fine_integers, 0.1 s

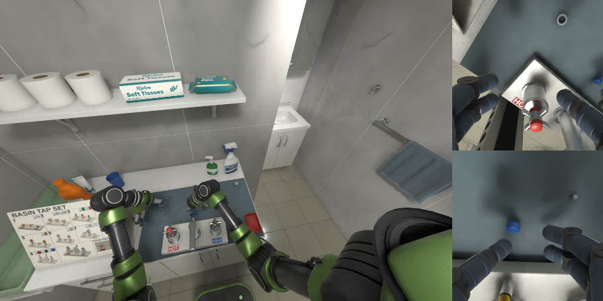R 518 59 988, 15 1 -99, 9 -100 0, 32, tips 0 -25 145, 12 24 146, -12 24 147. L 469 258 1106, -4 -2 -100, 55 -83 -1, 60, tips 0 39 146, 12 -38 147, -12 -37 147. Base. Camera 115 -15 1792, 71 -14 -69, -19 -98 0
51803,5878,98773,-31251,-1460,-2425,3162,0,-2503,14544,1152,2357,14650,-1151,2380,14668,46913,25769,110601,30046,9018,-666,5962,0,3902,14563,1152,-3795,14679,-1151,-3745,14669,0,0,0

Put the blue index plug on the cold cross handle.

52597,8348,96920,-30960,-3037,-2764,3148,0,-2504,14549,1151,2300,14654,-1151,2386,14675,45972,28516,111265,30035,9441,-42,6007,0,3929,14565,1151,-3830,14682,-1152,-3762,14668,-4,-1,1
